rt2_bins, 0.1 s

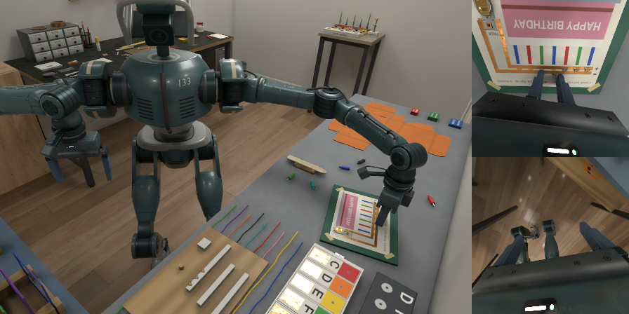R 363 -204 132, 0 0 -100, 0 -100 0, 110. L 492 584 21, -1 -1 -100, -73 68 0, 25. Base. Camera 1031 80 635, -81 13 -57, 14 99 3

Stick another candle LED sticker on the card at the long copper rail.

0 128 128 128 128 128 128 0 130 127 128 129 127 126 167 128 128 128
